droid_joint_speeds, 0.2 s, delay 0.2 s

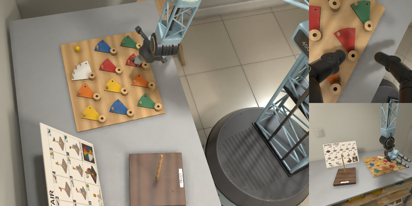R joints 27 62 -8 111 76 -22 56, 509 -459 127, -6 -51 -86, -95 -22 21, 51, tips 0 -39 175, 30 122 159, 0 36 178, -30 122 159. Torso joints 774. Camera 987 344 1433, -27 -39 -88, -88 47 6

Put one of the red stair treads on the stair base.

[0.01, 0.20, 0.14, -0.03, -0.30, -0.45, 0.83, 0.66, 0.000, 0.000, 0.000, 0.000, 0.005, -0.006, 0.000, 0.000, 0.000, 0.000, 0.005, -0.005, 0.000]
